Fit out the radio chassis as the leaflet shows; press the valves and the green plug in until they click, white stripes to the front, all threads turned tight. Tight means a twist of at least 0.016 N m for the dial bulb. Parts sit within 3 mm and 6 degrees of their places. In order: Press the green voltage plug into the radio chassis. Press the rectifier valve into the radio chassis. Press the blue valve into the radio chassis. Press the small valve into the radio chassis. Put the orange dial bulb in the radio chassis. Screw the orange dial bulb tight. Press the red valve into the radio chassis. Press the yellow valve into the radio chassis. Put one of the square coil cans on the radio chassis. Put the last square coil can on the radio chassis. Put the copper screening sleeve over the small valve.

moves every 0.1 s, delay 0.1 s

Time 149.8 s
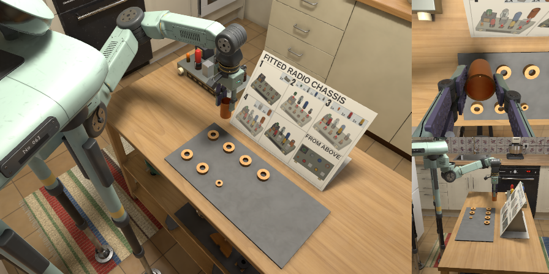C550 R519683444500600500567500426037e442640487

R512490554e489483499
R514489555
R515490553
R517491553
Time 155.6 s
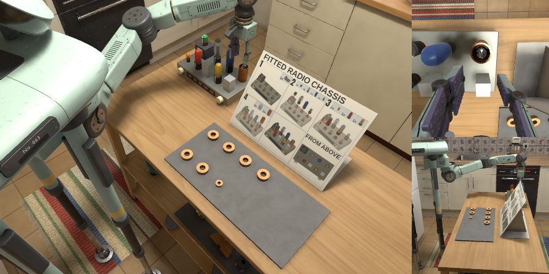C550 R532678500500600501567500426049e445637485

R478485483
R485490487
R490494492
R495497497
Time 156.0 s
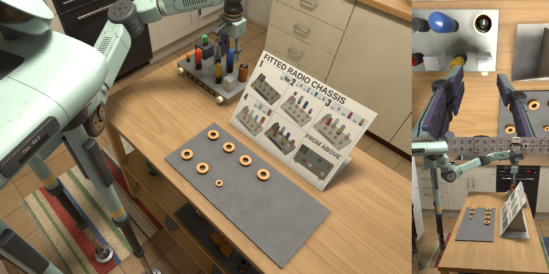C550 R523671492500600501567500426049e436634487

R499499499
hold
hold
hold
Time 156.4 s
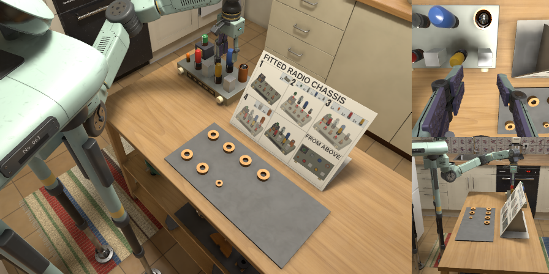C550 R522671492500600500567500426049e435633487

hold
hold
hold
hold
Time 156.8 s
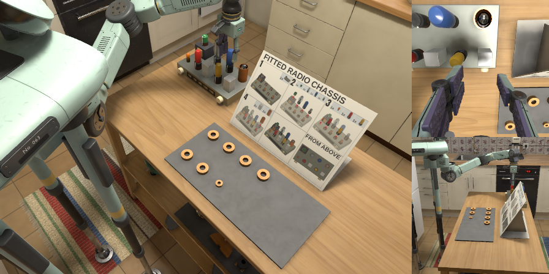C550 R522671492500600500567500426049e435633487

hold
hold
hold
hold
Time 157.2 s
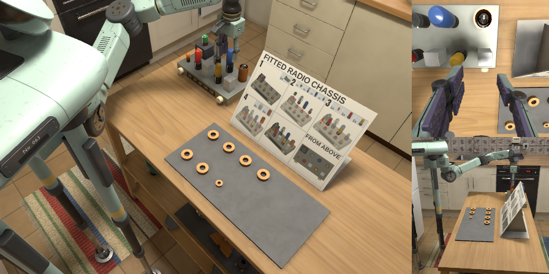C550 R522671492500600500567500426049e435633487

done
